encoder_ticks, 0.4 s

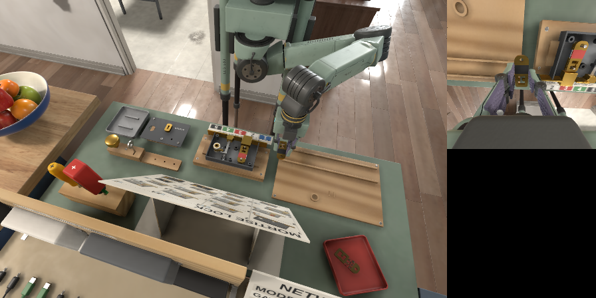R joints -99 105 66 131 63 98 141, 505 163 86, -1 1 -100, 5 -100 -1, 25. Torso joints 604. Base. Camera 931 109 687, -51 -17 -84, -28 96 -2
918,3241,2800,3535,2769,3165,3648,25,604,0,0,2048

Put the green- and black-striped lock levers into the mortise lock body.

1056,3298,2804,3559,2725,3103,3512,16,604,0,0,2048
